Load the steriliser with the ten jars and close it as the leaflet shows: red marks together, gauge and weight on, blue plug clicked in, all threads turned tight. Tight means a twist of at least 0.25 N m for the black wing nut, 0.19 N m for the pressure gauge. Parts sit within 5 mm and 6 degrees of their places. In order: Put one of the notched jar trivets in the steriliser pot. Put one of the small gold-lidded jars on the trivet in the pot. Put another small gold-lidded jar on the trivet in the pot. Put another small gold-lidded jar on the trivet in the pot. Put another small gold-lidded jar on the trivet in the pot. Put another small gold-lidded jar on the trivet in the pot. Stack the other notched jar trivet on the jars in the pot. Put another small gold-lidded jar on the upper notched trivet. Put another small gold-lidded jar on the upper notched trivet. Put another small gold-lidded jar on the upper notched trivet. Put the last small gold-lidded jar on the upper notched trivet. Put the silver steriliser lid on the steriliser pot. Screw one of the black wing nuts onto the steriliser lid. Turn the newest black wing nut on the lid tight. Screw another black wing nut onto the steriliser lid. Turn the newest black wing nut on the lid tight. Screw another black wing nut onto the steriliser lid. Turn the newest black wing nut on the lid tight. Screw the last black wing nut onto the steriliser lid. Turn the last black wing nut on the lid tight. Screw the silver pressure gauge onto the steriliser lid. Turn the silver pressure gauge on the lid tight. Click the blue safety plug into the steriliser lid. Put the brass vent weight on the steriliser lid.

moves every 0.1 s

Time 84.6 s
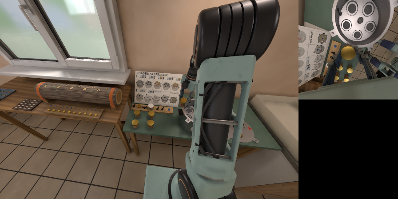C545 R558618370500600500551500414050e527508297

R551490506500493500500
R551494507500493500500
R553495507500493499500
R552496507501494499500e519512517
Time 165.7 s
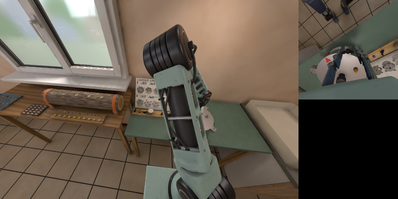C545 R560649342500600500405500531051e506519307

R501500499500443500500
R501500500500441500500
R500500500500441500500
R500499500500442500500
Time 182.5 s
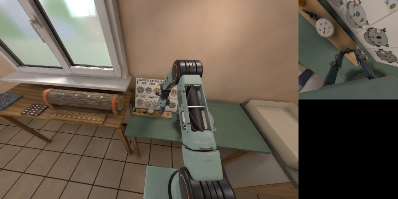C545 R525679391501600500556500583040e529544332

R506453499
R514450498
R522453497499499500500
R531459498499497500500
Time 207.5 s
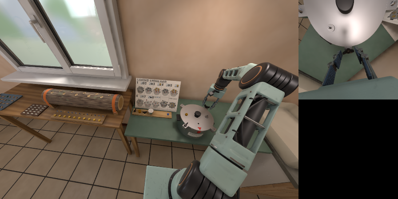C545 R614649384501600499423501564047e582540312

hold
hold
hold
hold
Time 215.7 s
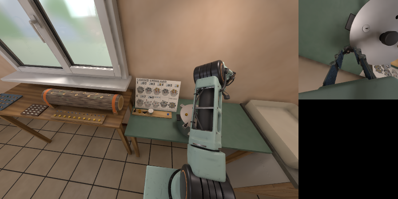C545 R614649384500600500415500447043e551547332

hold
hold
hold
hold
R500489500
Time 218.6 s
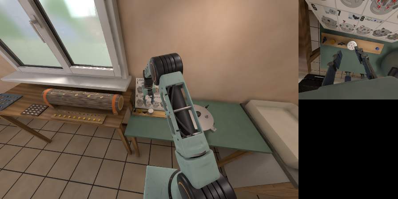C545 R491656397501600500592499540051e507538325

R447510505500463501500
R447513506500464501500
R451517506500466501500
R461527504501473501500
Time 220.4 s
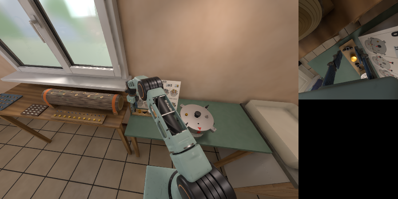C545 R461680400501600500541500591051e496565333

R500513499
R500509500
R500505500
hold
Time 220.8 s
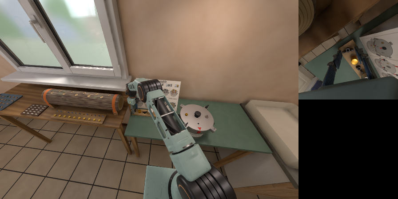C545 R461684399501600500541500591051e495567333

hold
R500499500500500500479
hold
R500500500
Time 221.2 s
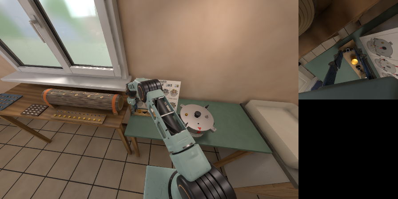C545 R461684399501600500541500591041e495567333

hold
hold
hold
hold
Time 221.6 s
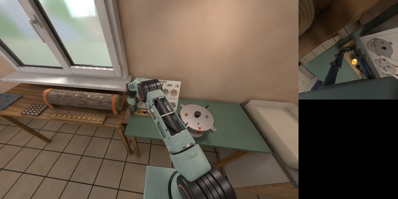C545 R461684399501600500541500591040e495567333

hold
R500489500
R502476500
R510463499500499500500
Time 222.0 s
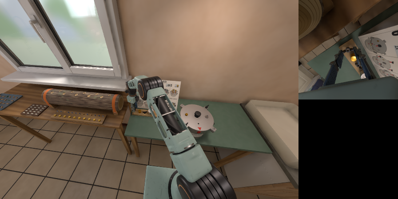C545 R462677399500600501541499591040e496563332

R521458498499498500500
R534462497499497500500
R544473496499495500500
R550480495499495500500
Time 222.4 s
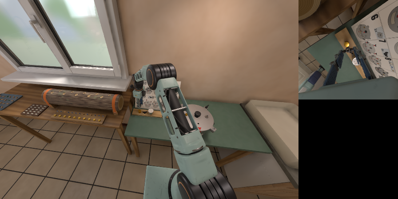C545 R478662398500600501536499593040e505547330

R553483495499495499500
R552484495499494499500
R553484495500494499500
R552484495500495500500
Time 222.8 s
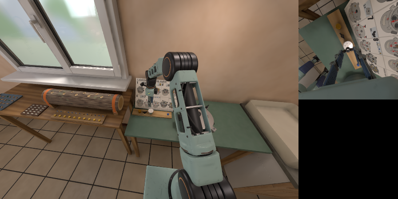C545 R501655396500600501528499596040e519536326

R552484495499495500500
R552484495499495500500e525486491
R552485495500495500500
R552484495500494499500
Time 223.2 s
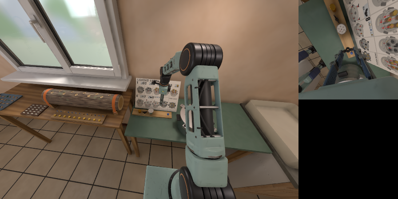C545 R524648394500600501520499598040e532528322

R553484495499494499500
R552485495499495500500
R553484495500495500500
R553484495500495500500
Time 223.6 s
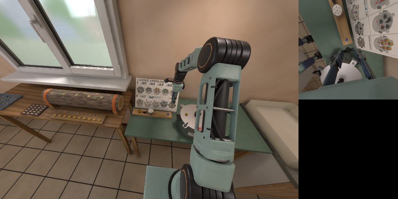C545 R547641392500600500512500599040e543525317

R551486495500495499500
R548496496500495499500
R540508496500496500500
R524515498500497500500
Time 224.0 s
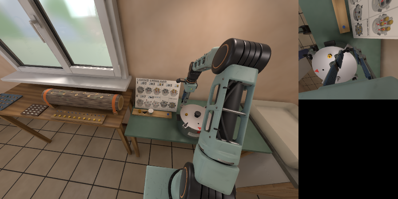C545 R566641390499600500505500600040e553525315

R508516500
R500510500500500499500
hold
hold
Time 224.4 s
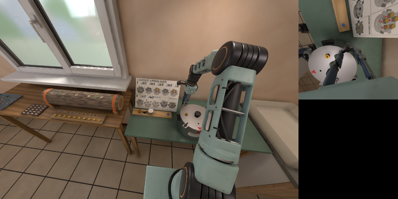C545 R567644390500600500504500600040e555527317

hold
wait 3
R500504500
R500508500
R500508500
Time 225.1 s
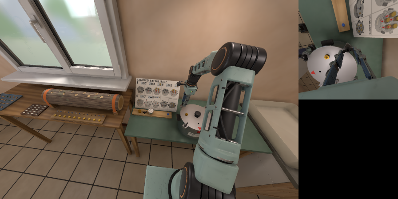C545 R567646390500600500504500600040e555528317

R500506500
R500504500
hold
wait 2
R500501500
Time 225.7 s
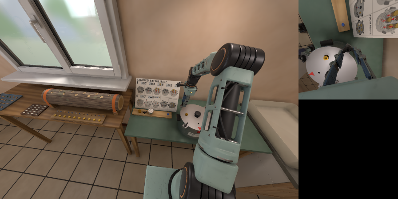C545 R567648390500600500504500600040e555528318

R500503500500504500500
R499503499500523500500
R499502498500544500500
R498502498500554500500
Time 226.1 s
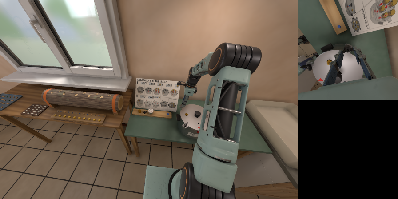C545 R567648389500600500538500593040e552528319

R498502498499556500500
R497502499500556500500
R497502499500555500500
R497501500500555501500
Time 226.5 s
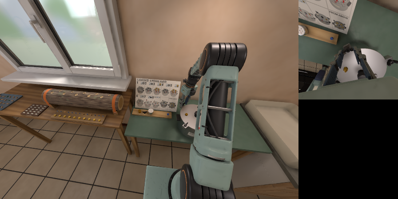C545 R566648389501600500594499534040e544527320

R497501500500556500500e479503506
R497501501500556500500
R497501501500555501500
R497501502500554501500
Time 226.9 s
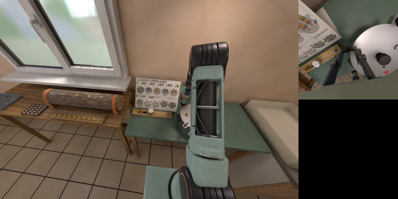C545 R565648389501600500588499452040e536529322

R498501502500555500500
R498501502500555500500
R498501502500555500500
R499501502500554500500
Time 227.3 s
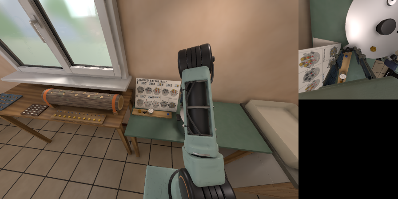C545 R565648390501600499523499403040e529532324

R499501502500555500500
R500501502500556500500e482511507
R500501502500555500500
R501501502500555500500
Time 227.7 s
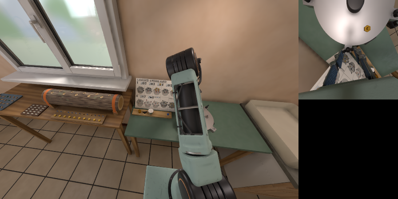C545 R565648391500600499443499418040e522536327

R501501501500555500500
R501501501500555500500
R501501500500555500500
R501501500500555500500
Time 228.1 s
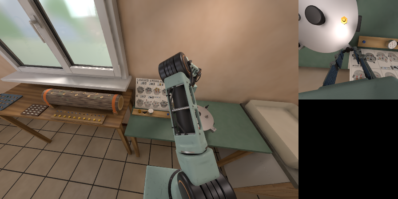C545 R566648391500600500401500488040e517540329

R501501499500551500500
R500501499500531500500e491509503
R499501500499511500500
R499501500
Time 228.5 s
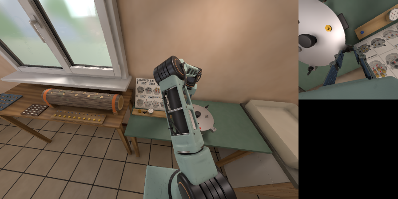C545 R566648391500600499407500536040e513544330

hold
R499501500500499500510
hold
hold
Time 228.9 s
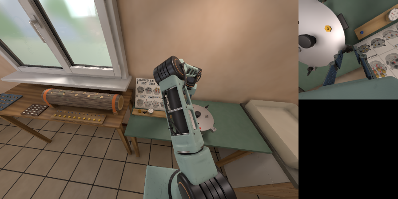C545 R566648391500600500407500536049e513544330

hold
R501500499500496500500
R500500499500475500500
R500500499500453500500
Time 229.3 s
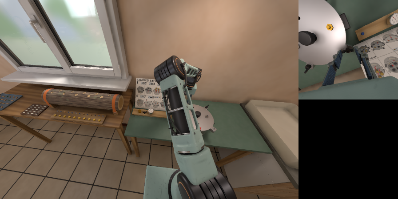C545 R566648391500600499402500521050e514543330

R500499499500443500500
R500500499501441500500
R499500499501441500500
R500500498500441500500
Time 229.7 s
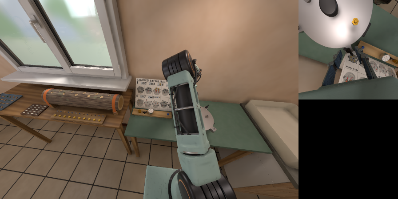C545 R566648391500600500422500437050e520537328

R500500498500442500500
R500499499500442500500
R499499500500442500500e514493496
R500500500500441500500
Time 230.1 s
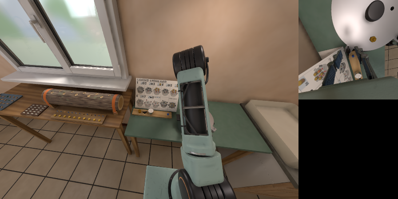C545 R566648390501600500500500400050e527533325

R500500500500441500500
R500500500500442501500
R500500500500442500500
R501500500500441500500
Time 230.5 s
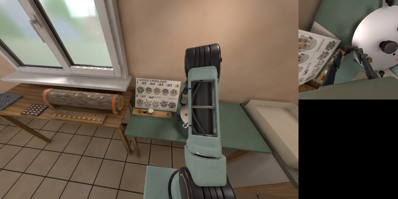C545 R566648390501600500578499438050e535530323

R500500500500441500500
R500500500500441500500
R500499500500442500500e515498496
R500499500500442500500
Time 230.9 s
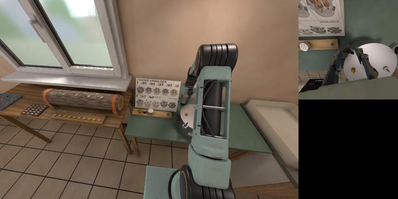C545 R566648390501600500598499522050e543529321

R500500500500441500500
R501501500500441500500
R501500500500442500500
R500500500499442500500
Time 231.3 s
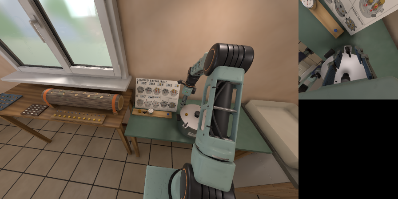C545 R566648390501600500543500590050e551528319

R500500500499442500500
R500500500500442500500
R500500500500441501500
R500500500500441501500
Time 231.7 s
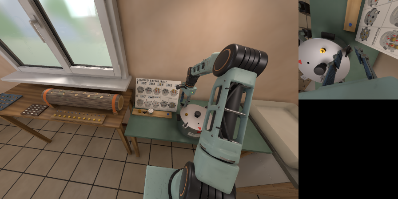C545 R566648390501600499456501590050e559530318

R500500500500442500500e514502496
R500501499500445500500
R500500500500466500500
R501500500500489500485
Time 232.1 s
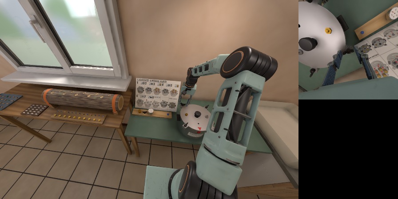C545 R566649390501600499407501537050e564531316

hold
hold
hold
hold
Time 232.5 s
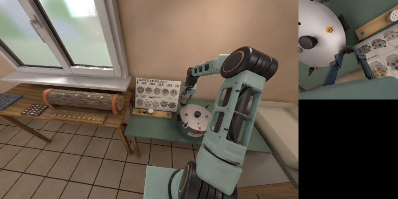C545 R566648390501600499407501536041e564531316

hold
R500500500500504500493
R500500500500525500504
R500500500501547500500
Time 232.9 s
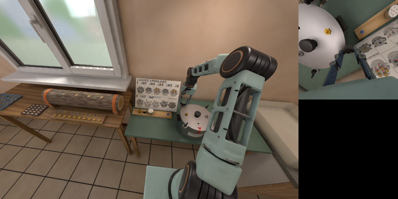C545 R566648390501600499414501551040e563531317

R500500500501556500500
R500500500500558500500
R500500500500559500500
R500500500500559500500
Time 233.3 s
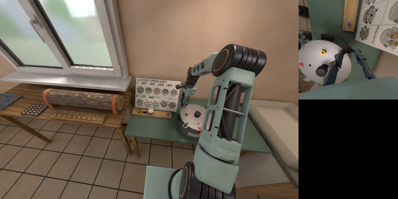C545 R566648390500600499484501599040e556529318

R500500500500559500500
R500500500500559500500
R500500500500558500500
R500500500500559499500e478500505
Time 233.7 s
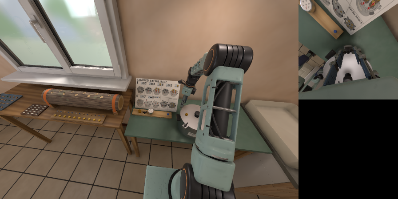C545 R566648390500600499567501574040e549529320

R500500500500559499500
R500500500500559499500
R500500500500559499500
R500501500500559500500
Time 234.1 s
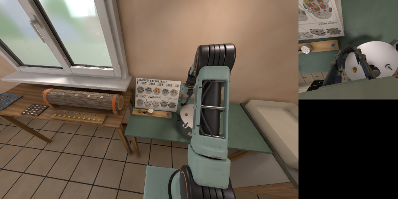C545 R566648390500600500600500493040e540529322

R500501500500558500500
R499501500499559499500
R499501500499559500500
R499501500500559500500
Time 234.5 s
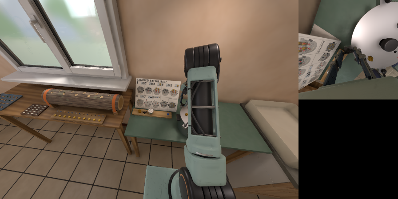C545 R566648390500600500557500418040e533531324

R499501500499559500500
R499501500499559500500e479510507
R499501500499559500500
R499501500499558500500
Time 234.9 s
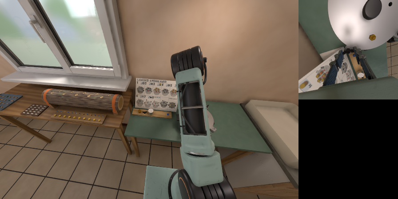C545 R566648390500600500471500404040e525534326

R499501500499558500500
R499501500499559500500
R499501500499559500500
R499501500499559500500
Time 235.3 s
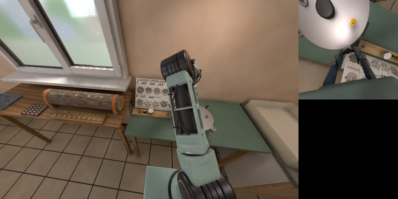C545 R566648390500600500407501463040e518538328

R499501500499559500500
R499501500499555501500e486515506
R499501500499533501500
R499501500500511500500
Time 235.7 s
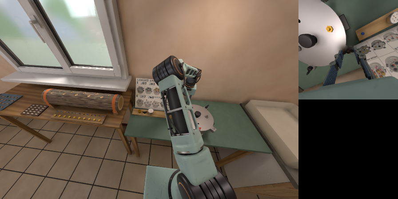C545 R566648390501600500406501535040e512544330

hold
hold
R499501500500500501510
hold
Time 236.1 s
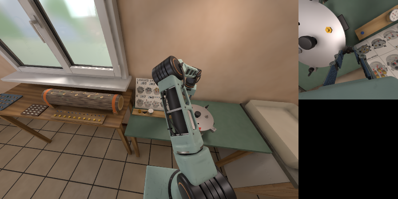C545 R566649390500600500407500537044e512544330

hold
hold
R501500500500495500500
R501500500500475500500
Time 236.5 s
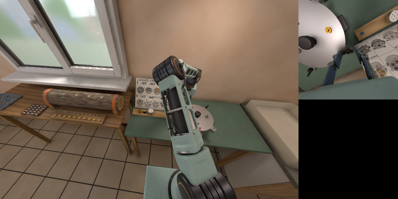C545 R566649390500600500406500534051e512543330

R500500500500453500500
R501499500500443500500
R501499500500441500500
R500500500500441500500
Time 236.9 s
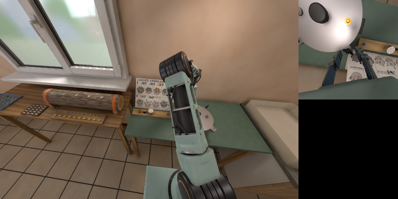C545 R566649390500600499410500456051e519539328

R500500500500441500500
R500500500501441500500
R500499500501442500500
R500500499500441500500e514494496
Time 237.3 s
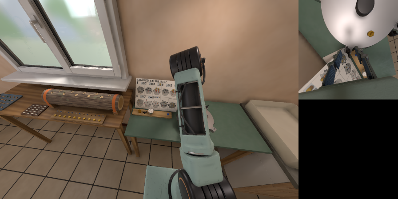C545 R566649390501600500478500402051e526534326

R500500500500441500500
R500500500500442500500
R501499500500441500500
R500500500499441500500
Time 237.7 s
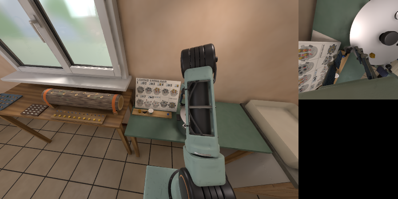C545 R566648390501600500562500422051e533531324

R500500501500441500500
R500500500500442501500
R501500499500442500500
R500500500500442500500
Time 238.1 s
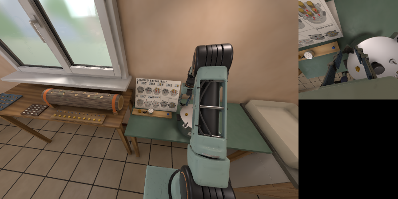C545 R566649390501600500600499501051e541529322

R499500500500442500500
R500500500500441500500
R501500500500442500500
R500500500500441500500e515500497
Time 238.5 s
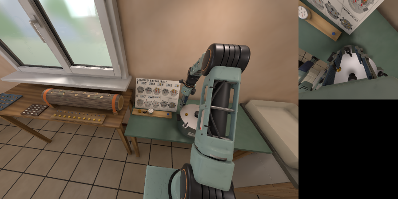C545 R566649390501600500562500579051e549528320

R500500500500442500500
R500500500500442500500
R501500500500441500500
R500500500500441500500
